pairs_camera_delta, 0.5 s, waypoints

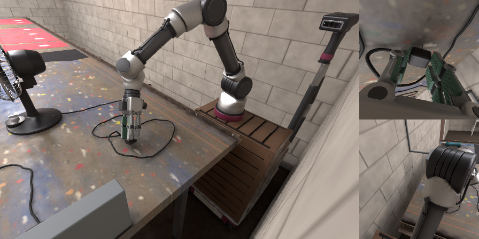R -197 60 697, -4 100 -2, 69 1 -72, 39. Camera 514, 6 -82 -57

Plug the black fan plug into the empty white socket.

position x=+2 y=-29 z=-20 rotation rx=+0.2 ry=+0.0 rz=-0.1 grip=-10
